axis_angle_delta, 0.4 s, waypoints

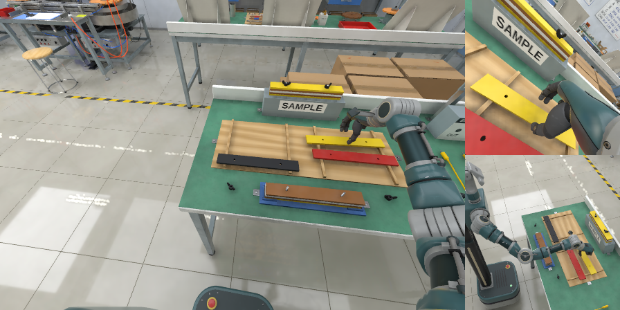R 716 -352 49, 0 0 -100, 100 8 0, 50, tips 15 14 125, 24 79 125, 6 79 126, -10 40 66, -21 39 59. Base. Camera 129 7 572, 62 10 -78, 16 -99 0

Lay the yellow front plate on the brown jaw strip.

position: -0.2 -0.4 -2.8; rotation: -0.64 -0.77 0.01 0.6; gripper: 5.1; thumb: 0.0 0.0 0.0; index: 0.0 0.0 0.0; middle: 0.0 0.1 0.0; ring: 0.0 0.0 0.0; little: -0.1 0.0 0.0
